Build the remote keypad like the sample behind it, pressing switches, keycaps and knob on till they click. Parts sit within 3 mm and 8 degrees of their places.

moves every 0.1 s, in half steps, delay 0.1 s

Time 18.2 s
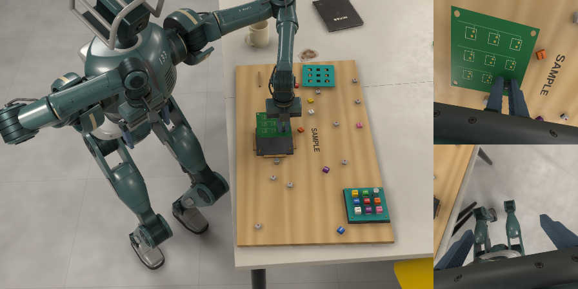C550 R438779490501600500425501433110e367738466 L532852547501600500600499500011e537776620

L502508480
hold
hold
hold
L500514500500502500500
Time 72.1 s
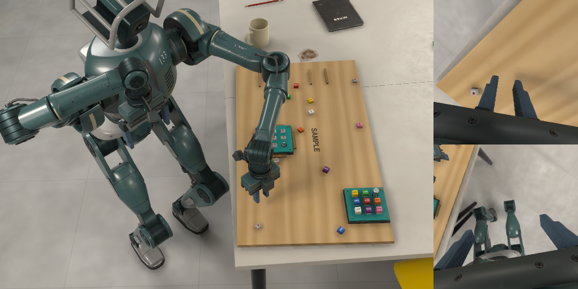C550 R438779490501600500425501433110e367738466 L509857481499600501578500563025e520791551

L486518432497486499500
L495524463499494498500
L500516485499498498500
L500506496
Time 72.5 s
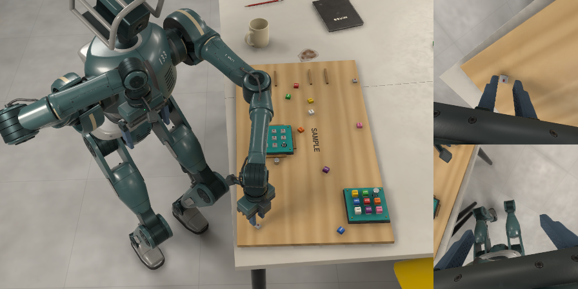C550 R438779490501600500425501433110e367738466 L507860468500600501572500570025e510794542

hold
hold
L503512501500498500484
L503522501
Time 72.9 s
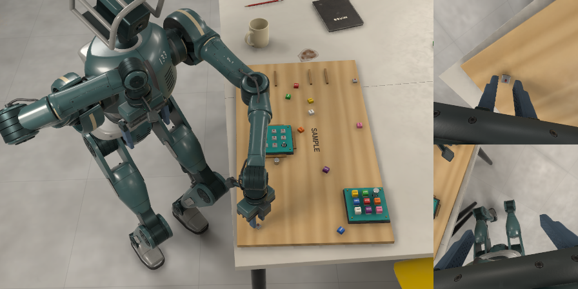C550 R438779490501600500425501433110e367738466 L507861468500600500571500570024e510794542

L502522499
L502514499
L500508500
hold
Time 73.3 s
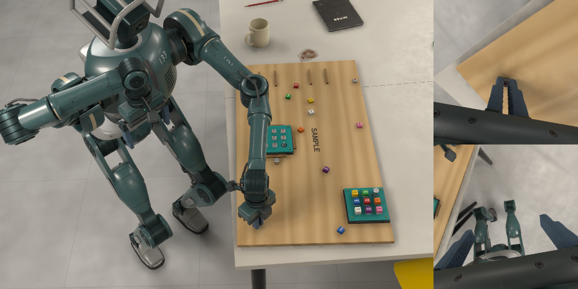C550 R438779490501600500425501433110e367738466 L507864468500600500571500570009e509796542

L500504500498500501491
hold
hold
hold
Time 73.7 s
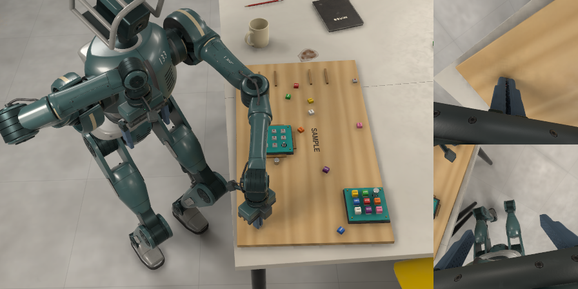C550 R438779490501600500425501433110e367738466 L507864468500600500571500570002e510796542

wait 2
L500482500
L500462504
L504456524500504500500
L506468550500512500500
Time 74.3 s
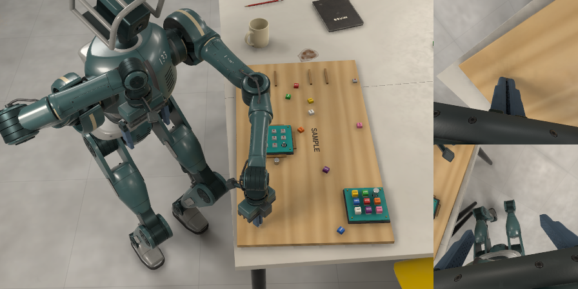C550 R438779490501600500425501433110e367738466 L507859469500600499572500570002e514793545

L511482578502518499500
L515492602502526499500
L514498616501530502500
L515500622501534502500
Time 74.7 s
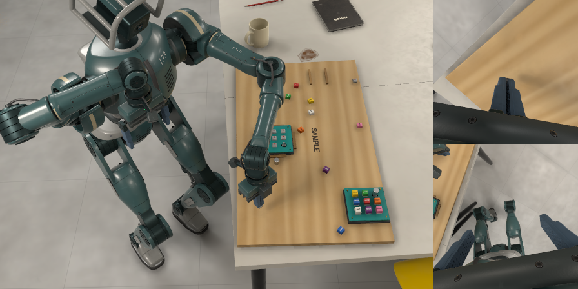C550 R438779490501600500425501433110e367738466 L510856487501600499582500558002e529790563

L516502624503536501500
L517502623503538501500
L517502623503538501500
L515502622501538502500e523490614
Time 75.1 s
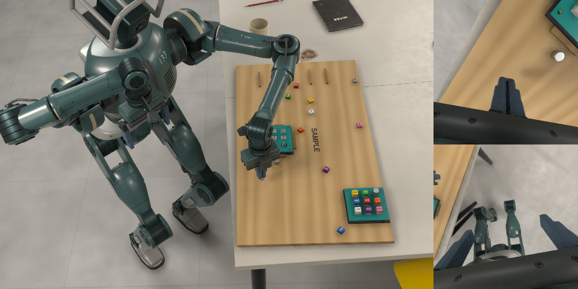C550 R438779490501600500425501433110e367738466 L513856514500600499594500534002e538789588

L516502619500536500500e513488618
L516502619502532499500
L515502611503528501500
L512506595503522501500
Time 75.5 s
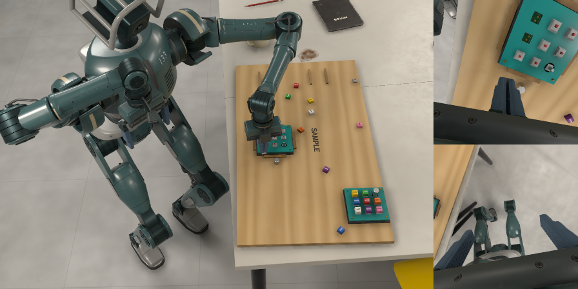C550 R438779490501600500425501433110e367739466 L516856540500600499600500509002e539787614

L509514568503514501500
L505520542500508500500
L503514518500504500500
hold
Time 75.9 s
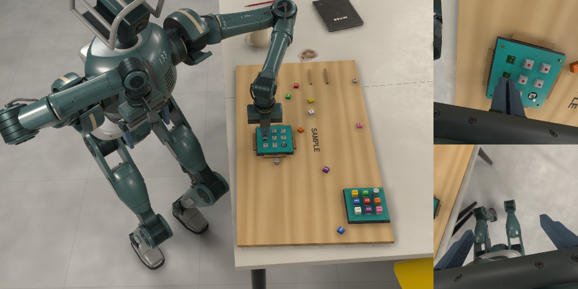C550 R438779490501600500425501433110e367738466 L517859553499600500600501499002e536788624

hold
hold
L500502500
L500506500
L500510500
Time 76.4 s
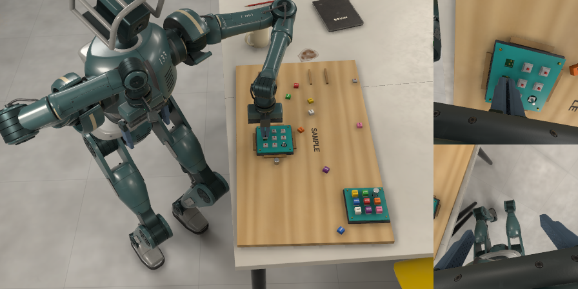C550 R438779490501600500425501433110e367738466 L517859553499600500600501499002e536788624

L500512500
L500516500
L500520500
L500526500
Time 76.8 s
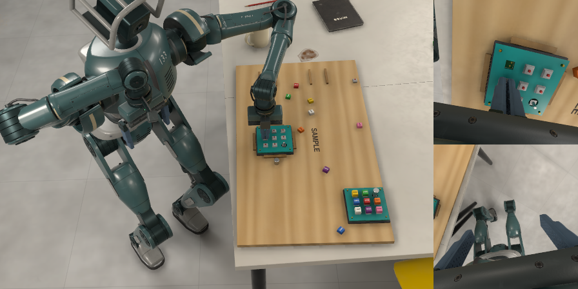C550 R437779490501600500425501433110e367738466 L517861553499600500600501499002e536789624

L500534500
L500534500
hold
hold
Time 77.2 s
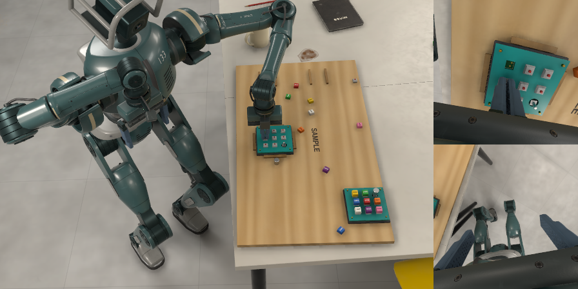C550 R437779490501600500425501433110e367738466 L517862553500600500600500499002e536789624

hold
L500518500
L500506500501500502510
L500502500501500502508
hold
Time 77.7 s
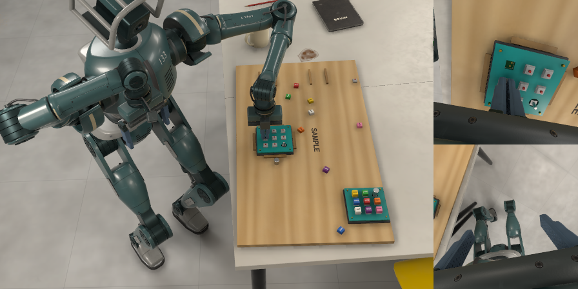C550 R438779490501600500425501433110e367739466 L517862553499600500600501499009e537790624

hold
L500500500
L500490500
L502480504500500500515
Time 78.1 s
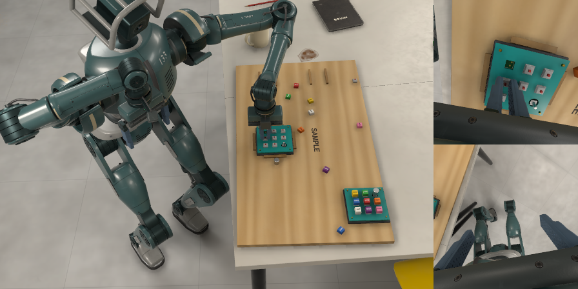C550 R438779490501600500425501433110e367738466 L517861553499600500600501499010e536789624

L520476516
L542478532500498500500
L564486549
L581494563500498500500
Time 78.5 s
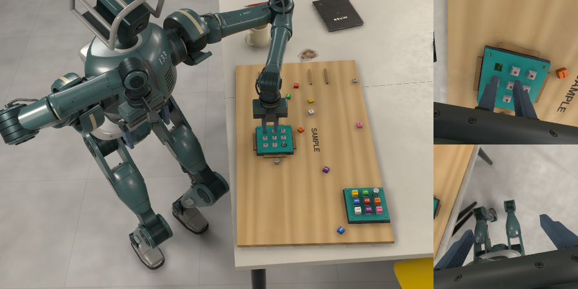C550 R438779490501600500425501433110e367738466 L526856560499600500600501500026e533788633

L588500569500496500500
L591500572
L594500573502496499500
L595500575502494499500
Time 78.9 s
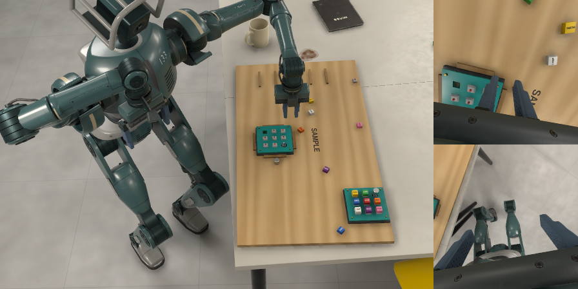C550 R438779490501600500425501433110e367738466 L545856576499600500600501503026e526787647

L594500573
L594500573499496498500
L594502573499496498500
L594502573499496498500
